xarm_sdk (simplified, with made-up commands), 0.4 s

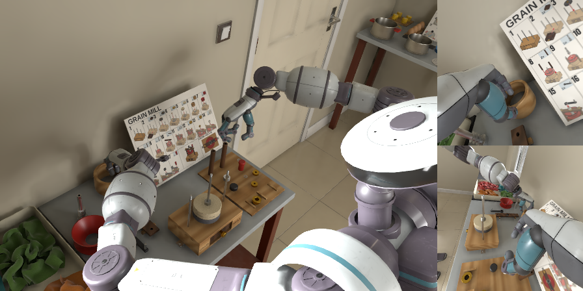R 677 -300 1002, -26 14 -95, 48 88 0, 22, tips 24 28 134, 25 87 136, 9 54 93. L 920 48 863, 24 0 -97, -97 0 -24, 35, tips 22 -30 153, 30 -86 155, 6 -86 155. Base. Camera -22 675 1992, 47 -59 -65, -72 -69 11
right.set_servo_cartesian([677.4, -300.4, 1001.9, -179.9, -17.5, 151.6])
right.set_gripper_position(159)
right.move_thumb(24.2, 28.2, 133.6)
right.move_index(25.0, 87.4, 135.7)
right.move_middle(8.8, 54.3, 92.7)
left.set_servo_cartesian([920.1, 48.2, 862.7, -165.8, -0.1, -90.1])
left.set_gripper_position(248)
left.move_thumb(21.6, -30.4, 153.0)
left.move_index(29.8, -85.5, 154.6)
left.move_middle(6.2, -85.6, 154.5)
base.move(0.0, 0.0, 0.0)

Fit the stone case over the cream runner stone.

right.set_servo_cartesian([677.4, -300.7, 1001.7, -179.9, -17.5, 151.6])
right.set_gripper_position(160)
right.move_index(24.9, 87.4, 135.7)
right.move_middle(8.8, 54.3, 92.8)
left.set_servo_cartesian([920.2, 46.3, 834.3, -165.9, -0.1, -90.1])
left.set_gripper_position(251)
left.move_thumb(21.7, -30.0, 153.1)
left.move_index(29.8, -85.8, 154.7)
left.move_middle(6.2, -85.8, 154.6)
base.move(0.1, 0.0, 0.0)
